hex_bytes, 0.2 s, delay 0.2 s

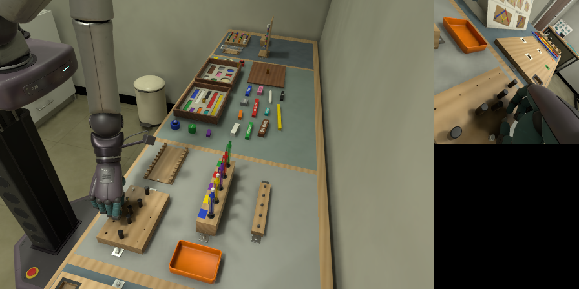R -223 622 454, 0 100 0, 11 0 -99, 7, tips 17 31 106, 18 63 108, 7 44 74, -10 40 66, -21 39 60. Base. Camera 649, 3 64 77, 100 -5 0

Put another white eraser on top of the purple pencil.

7FA804801800800800F098008218008067EB803800800800800800800800800800800800800
